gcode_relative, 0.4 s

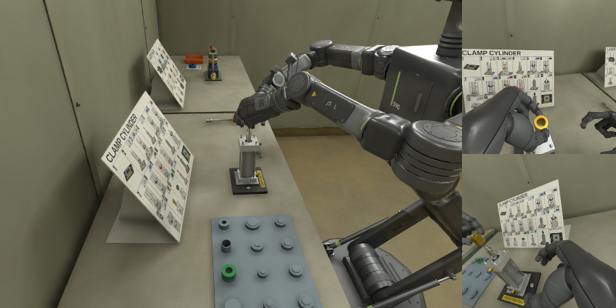R 509 -182 145, 0 85 -52, 100 0 0, 60, tips 15 10 125, 24 84 125, 7 85 125, -9 40 66, -21 39 59. L 545 -25 240, 1 -67 -74, -100 0 -1, 12, tips 15 -28 124, 15 -65 125, 6 -45 63, -10 -43 55, -22 -42 51. Base. Camera 683 778 614, -9 -85 -53, -100 9 2

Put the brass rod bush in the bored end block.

T1 G91 G1 X0.1 Y0.4 Z0.0 A0.0 B0.0 C0.0 S60.0
T2 G91 G1 X-0.4 Y-2.3 Z-0.1 A0.0 B0.0 C0.0 S0.0
